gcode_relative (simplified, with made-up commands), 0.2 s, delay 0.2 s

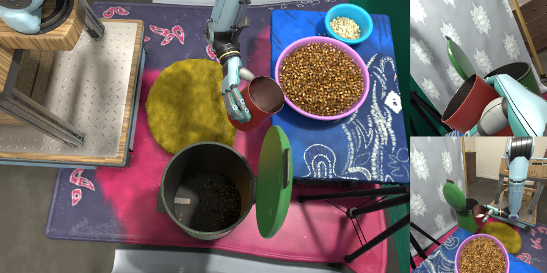R 776 -142 401, 77 -56 -30, -50 -83 26, 96, tips 16 -15 122, 22 111 122, 3 103 126, -13 104 122, -28 106 101. Camera 665 -537 1235, -3 33 -94, 100 6 -1

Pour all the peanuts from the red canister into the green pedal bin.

G91 G1 X34.6 Y-22.8 Z-14.5 A2.5 B-5.0 C2.7 S92.1
